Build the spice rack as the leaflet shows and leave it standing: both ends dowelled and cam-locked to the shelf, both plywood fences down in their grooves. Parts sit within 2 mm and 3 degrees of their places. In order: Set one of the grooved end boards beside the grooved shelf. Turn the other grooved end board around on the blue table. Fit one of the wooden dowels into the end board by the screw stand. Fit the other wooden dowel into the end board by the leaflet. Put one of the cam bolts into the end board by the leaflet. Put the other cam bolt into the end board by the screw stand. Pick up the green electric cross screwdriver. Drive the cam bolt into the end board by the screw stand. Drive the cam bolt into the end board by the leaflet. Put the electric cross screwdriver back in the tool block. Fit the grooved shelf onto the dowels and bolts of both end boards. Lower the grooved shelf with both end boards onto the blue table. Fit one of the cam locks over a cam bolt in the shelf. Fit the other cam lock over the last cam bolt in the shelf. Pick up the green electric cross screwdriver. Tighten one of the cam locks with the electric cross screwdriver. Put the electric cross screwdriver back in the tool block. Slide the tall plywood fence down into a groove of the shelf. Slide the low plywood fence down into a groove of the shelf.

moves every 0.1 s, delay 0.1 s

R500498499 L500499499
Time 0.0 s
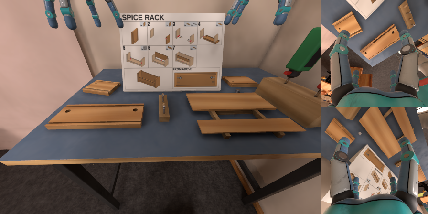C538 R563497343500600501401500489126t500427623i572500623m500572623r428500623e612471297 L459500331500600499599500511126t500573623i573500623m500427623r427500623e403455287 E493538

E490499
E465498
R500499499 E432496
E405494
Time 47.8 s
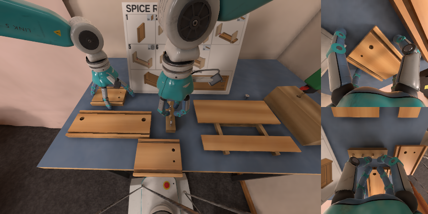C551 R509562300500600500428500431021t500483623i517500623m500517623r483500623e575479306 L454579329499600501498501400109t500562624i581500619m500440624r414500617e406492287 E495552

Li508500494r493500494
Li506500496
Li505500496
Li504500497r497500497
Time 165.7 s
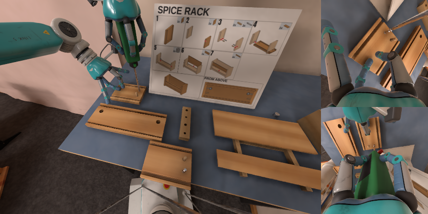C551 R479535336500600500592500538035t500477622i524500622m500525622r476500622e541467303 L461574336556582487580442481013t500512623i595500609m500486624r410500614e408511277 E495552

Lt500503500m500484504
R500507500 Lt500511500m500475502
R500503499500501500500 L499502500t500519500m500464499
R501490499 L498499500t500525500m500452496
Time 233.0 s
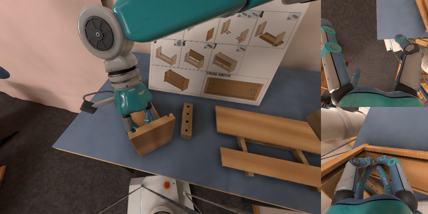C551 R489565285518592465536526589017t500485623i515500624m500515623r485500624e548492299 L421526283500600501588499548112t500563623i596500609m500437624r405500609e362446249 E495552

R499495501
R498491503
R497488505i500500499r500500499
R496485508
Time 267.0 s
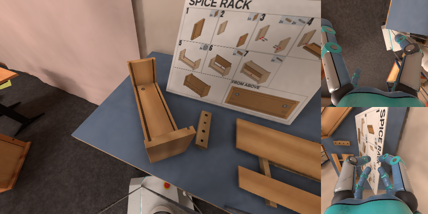C551 R548493350500600500591500541028t500480623i521500623m500521623r480500624e602447300 L417526280500600501586499551112t500563623i596500609m500437624r405500609e360446244 E495552

R519499487500504500500 L498499498 B506511522
R518499487500504500500 B506512519
R520499486500505500500 L498499499 B507513521
R519498485500505500500 L498498498 B507514521
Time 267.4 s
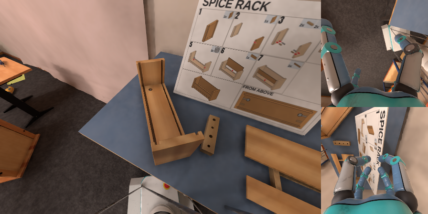C551 R556494345500600500594500535028t500480623i521500623m500521623r480500624e610447296 L417526279500600501586499551112t500563623i596500609m500437624r405500609e359445243 E495552

R520499485499505500500 L498499500 B506515519
R521499484499505500500 L499499500 B506515521
R519498483500504500500 L498498497 B506516523
R517498484500504500500 L497498497 B506517521
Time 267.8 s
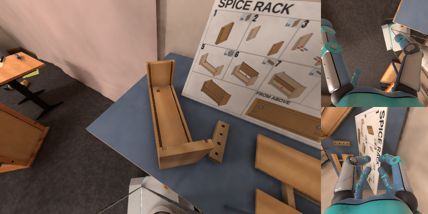C551 R565494338500600500596501528028t500480623i521500623m500521623r480500624e619446289 L416526279500600501586499551112t500563623i596500609m500437624r405500609e359445242 E495552

R518498484500505500500 L497499498 B506518522
R519499483500505499500 L498499500 B506519521
R520499482500505499500 L499499500 B506520521
R519498482500505500500 L498499500 B506521520
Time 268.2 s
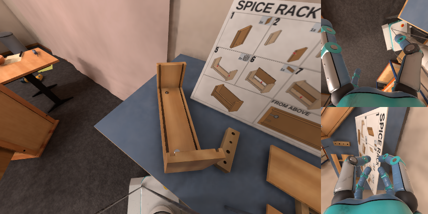C551 R573493331500600500598500521028t500480623i521500623m500521623r480500624e627445282 L415526279500600501586499551112t500563623i596500609m500437624r405500609e359445241 E495552

R519499481500505500500 L499499501 B505521518
R519499480499505500500 L499499501 B505522517
R518498480499505500500 B505523519
R515498481500505500500 L498499499 B505524517
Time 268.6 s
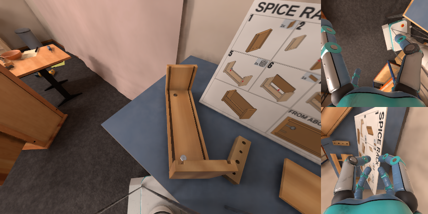C551 R582494323500600500599500513028t500480623i521500623m500521623r480500624e634444272 L414526279500600501586499551112t500563623i596500609m500437624r405500609e358445240 E495552

R516499482500505500500 L498499501500501500500 B504525516
R516499481500505500500 B504525515
R515499481500504500500 L500498500 B504526516
R513498481500504500500 L498498499 B504527516
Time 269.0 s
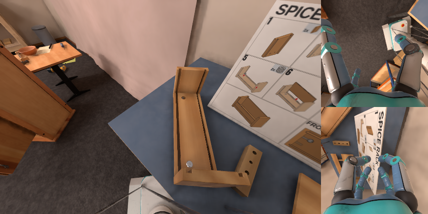C551 R589493315500600500600500506028t500480623i521500623m500521623r480500624e639442262 L414526280500600501586499551112t500563623i596500609m500437624r405500609e358445240 E495552

R513498482500504500500 L498499500 B504528514
R513499482500504500500 L499499501 B503528512
R514499481500505500500 L500499501500501500500 B503529510
R513498481500505500500 B503529514
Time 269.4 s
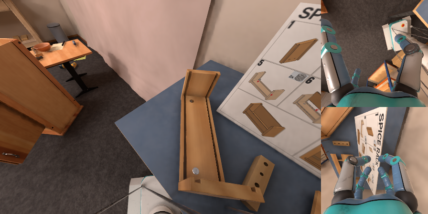C551 R594493307500600500600500500028t500480623i521500623m500521623r480500624e642440251 L413526280500600501586499551112t500563623i596500609m500437624r405500609e358445239 E495552

R509498484500503500500 L499499499 B502530510
R509499485499503500500 L499499502 B502531508
R509499485500503500500 B502531513
R507499486500503500500 L499499498 B502532509
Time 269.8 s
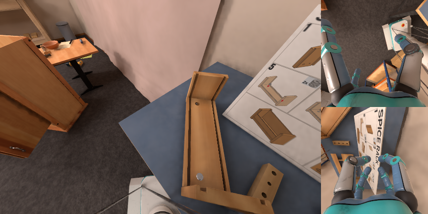C551 R599493299500600500600500494028t500480623i521500623m500521623r480500624e644438242 L413526280500600501587499550112t500563623i596500609m500437624r405500609e358445240 E495552

R507499486500503500500 L499499500 B501532508
R507499486500503500500 L499499500500501500500 B501533506
R507498487500503500500 B500533509
R505498490 B500534507
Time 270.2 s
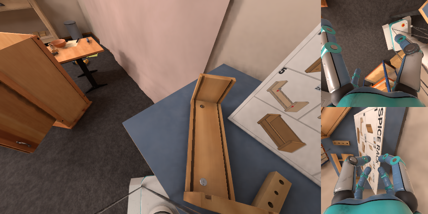C551 R602493294500600500599500489028t500480623i521500623m500521623r480500624e644436234 L412526281500600501587499549112t500563623i596500609m500437624r405500609e358445240 E495552

R504498491500501500500 B500534508
R503499493500502500500 L499499500 B500534505
R504499493 L500498501 B499534505
R503499493500501500500 B499534505
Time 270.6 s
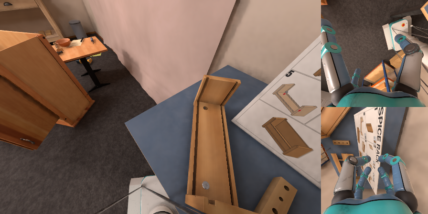C551 R604493290500600500599500486028t500480623i521500623m500521623r480500624e644435229 L412526281500600501587499549112t500563623i596500609m500437624r405500609e358445239 E495552

R502499493500501500500 B499535506
R501499497 B499535504
R502499497500501500500 L500499500
R502499497 L501499501
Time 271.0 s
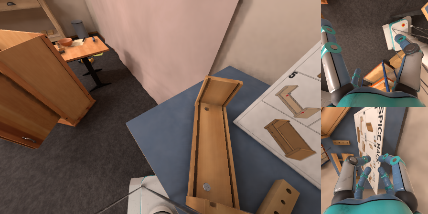C551 R605493288500600500599500485028t500480623i521500623m500521623r480500624e644435226 L412526281500600501587499549112t500563623i596500609m500437624r405500609e358445240 E495552

R501498496 L501499500501501500500
hold
R500499499 L500499501
hold
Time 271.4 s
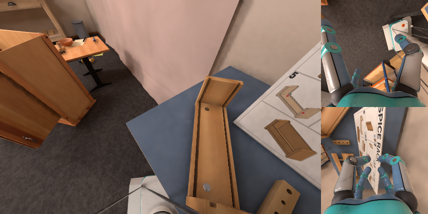C551 R606493287500600500599500484028t500480623i521500623m500521623r480500624e644435225 L413526282500600502588499548112t500563623i596500609m500437624r405500609e358445240 E495552

hold
R502499499 B500500500
R514499496
R527500492
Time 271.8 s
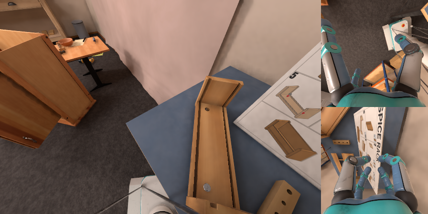C551 R606493287500600500599500484028t500480623i521500623m500521623r480500624e643435225 L413526282501600502588499548112t500563623i596500609m500437624r405500609e358445240 E495552

R537500489 L500499497
R543499486
R546500486
R545502487e493499477
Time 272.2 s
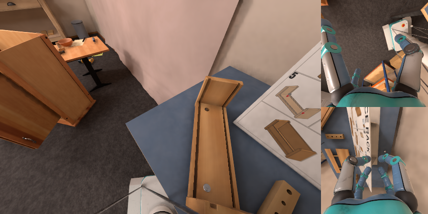C551 R621494283500600500599500484028t500480623i521500623m500521623r480500624e641432214 L412526282501600502588499548112t500563623i596500609m500437624r405500609e358445240 E495552

R543507488e495501482
R538514487500501500500
R530525488 L500498500
R524535490
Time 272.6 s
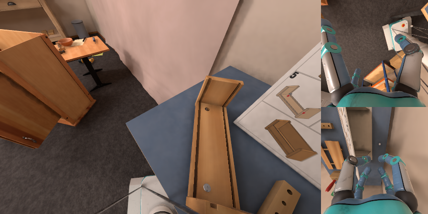C551 R640498277499600500599501484028t500480623i521500623m500521623r480500624e638432205 L412526281501600502588499548112t500563623i596500609m500437624r405500609e358445240 E495552

R517542493501500499500
R512544494501500498500 L501499500
R508544494
R506545494501500499500e508507515
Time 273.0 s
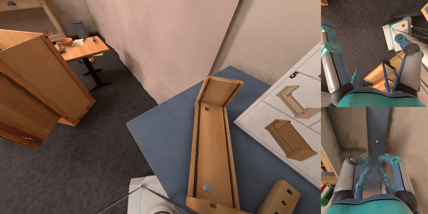C551 R648515273500600500599500483028t500480623i521500623m500521623r480500624e639432208 L413526282501600502587499548112t500563623i596500609m500437624r405500609e358445240 E495552

R506545495e509510517
R506543496501500499500
R505539496501500498500
R504534498
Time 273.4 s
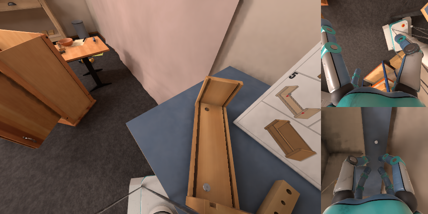C551 R651536271502600501599499484028t500480623i521500623m500521623r480500624e643435216 L413526282500600502588499548112t500563623i596500609m500437624r405500609e358445240 E495552

R504531499
R504531499501500499500
R505530499
R504528500501500499500
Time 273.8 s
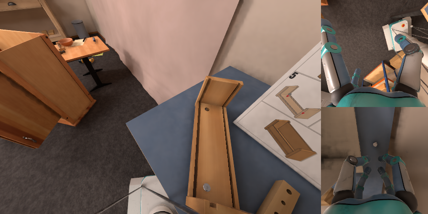C551 R652551271503600502599497484028t500480623i521500623m500521623r480500624e645440226 L413526282500600502588499548112t500563623i596500609m500437624r405500609e358445240 E495552

R503522500
R502514499
R501507499
R501503499
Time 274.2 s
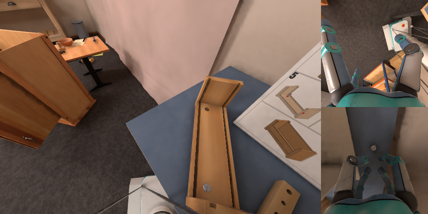C551 R654562271504600503599497484028t500480623i521500623m500521623r480500624e647444234 L413526282500600502588499548112t500563623i596500609m500437624r405500609e358445240 E495552

R501501500
hold
hold
hold
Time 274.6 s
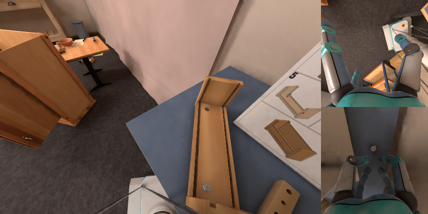C551 R654563271504600503599497484028t500480623i521500623m500521623r480500624e647445236 L413526282500600502588499548112t500563623i596500609m500437624r405500609e358445240 E495552

hold
R498500502500491499500
R497502504501482499500
R496504505501475500500
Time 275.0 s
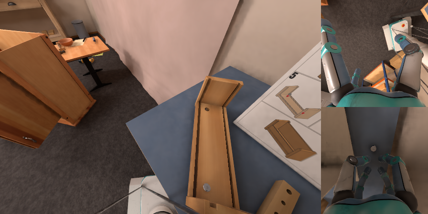C551 R654563271504600503599496489028t500480623i521500623m500521623r480500624e647445236 L413526282500600502588499548112t500563623i596500609m500437624r405500609e358445240 E495552

R496505506500471500500
R495505506500470500500
R495505506500471500500
R496506505501474499500
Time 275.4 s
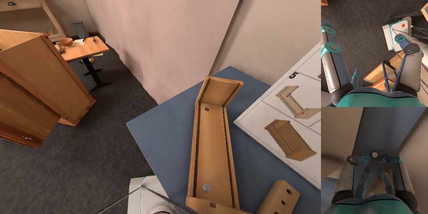C551 R652566274503600505595496530028t500480623i521500623m500521623r480500624e647447238 L413526282500600502588499548112t500563623i596500609m500437624r405500609e358445240 E495552

R497507504501479499500
R498509502500488500500
R499510501500496500500
R500509500
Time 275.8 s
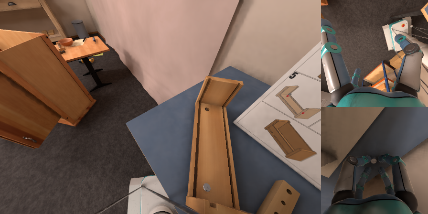C551 R650569276502600507582495557028t500480623i521500623m500521623r480500624e647450242 L413526282500600502588499548112t500563623i596500609m500437624r405500609e358445240 E495552

R500507499
R500505499
R500503500
hold
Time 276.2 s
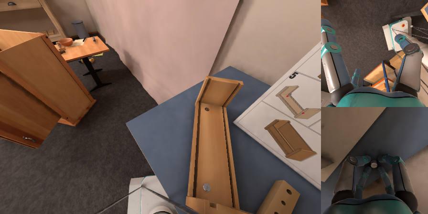C551 R650573276502600507581495558028t500480623i521500623m500521623r480500624e647453244 L413526282500600502588499548112t500563623i596500609m500437624r405500609e358445240 E495552

R500500500r499500500
hold
hold
hold
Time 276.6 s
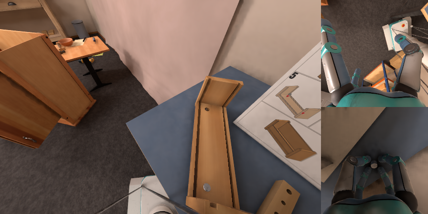C551 R650573276502600507581495558027t500480623i521500623m500521623r480500623e647453244 L413526282501600502588499548112t500563623i596500609m500437624r405500609e359445240 E495552

R500498500t500504500i494500499m500494499r504500500
R500496500
R500496500t500504500i495500500m500495500r505500500
Rt500504500i496500500m500495500r505500500
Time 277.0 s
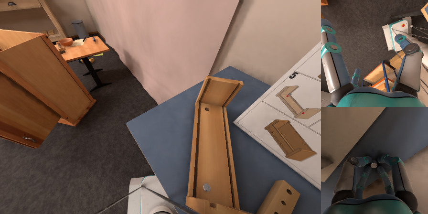C551 R650573276502600507581495558021t500482623i517500623m500517623r482500623e647452244 L413526282500600501588499548112t500563623i596500609m500437624r405500609e358445240 E495552

Rt500504500i496500500m500496500r505500500
Rt500504500i495500500m500495500r505500500
Rt500504500i495500500m500495500r505500500
Rt500501500i495500500m500495500
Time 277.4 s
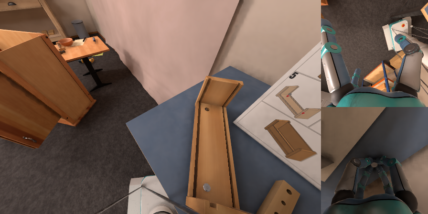C551 R650572276502600507581495558013t500487623i513500623m500513623r487500623e647452244 L413526282500600502588499548112t500563623i596500609m500437624r405500609e358445240 E495552

Rt500502499i496500498m500496498r505500498
Rt500506496i491500494m500491494r510500494
Rt500507496i490500493m500490493r511500493
Ri490500494m500491494r510500494
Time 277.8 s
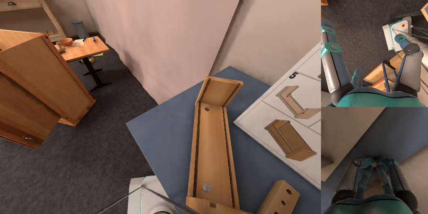C551 R650572276502600507581494558010t500487623i512500623m500511623r488500624e647452244 L413526282500600502588499548112t500563623i596500609m500437624r405500609e358445240 E495552

Ri491500495m500491495
hold
R500498499
R500493499500500501500
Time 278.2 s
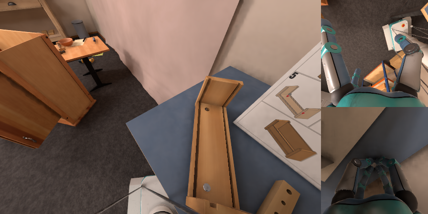C551 R650572276502600507581494558009t500488623i511500622m500511622r488500623e647452244 L413526282500600502588499548112t500563623i596500609m500437624r405500609e358445240 E495552

R500488500500502501500
R499482501499511500500
R497477500499521500500
R496473501499526499500
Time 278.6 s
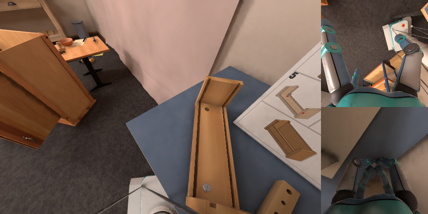C551 R650566276502600506588495548009t500488623i511500622m500511622r488500623e647449241 L413526282500600501588499548112t500563623i596500609m500437624r405500609e358445240 E495552

R495470502498527500500
R493463504498527501500
R490456506498526502500
R488450508498524503500e496488472
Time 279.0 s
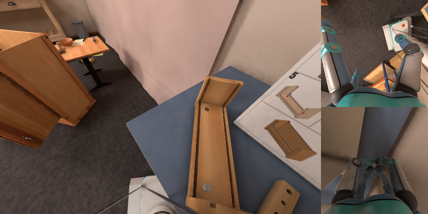C551 R647552277503600502600497509009t500488623i511500622m500511622r488500623e646442233 L413526282500600501588499548112t500563623i596500609m500437624r405500609e358445240 E495552

R487447511498521503500e496491474
R486448514499513502500e497494480
R485449516
R483449518500501501500i491499496m500492496r510499495
